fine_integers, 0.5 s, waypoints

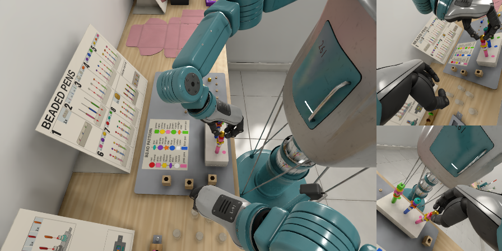R 360 98 175, -1 1 -100, -100 -4 1, 12, tips 15 33 124, 24 61 125, 6 60 125. L 393 312 212, 0 -1 -100, -86 51 0, 13, tips 17 -27 106, 17 -66 107, 6 -44 74. Base. Camera 438 398 660, 2 -55 -84, -100 -3 -1
35985,9841,17469,22695,-21705,-234,1220,1525,3348,12413,2418,6111,12505,625,6026,12528,39275,31217,21167,15600,-27214,51,1253,1712,-2742,10585,1743,-6628,10742,632,-4362,7402,0,0,0

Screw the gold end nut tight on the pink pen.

36124,9737,17358,22827,-21638,-18,962,1527,3204,12427,2381,5302,12537,626,5834,12493,39301,31127,21194,15600,-27216,51,1306,1682,-2753,10567,1740,-6619,10733,631,-4377,7347,1,0,0
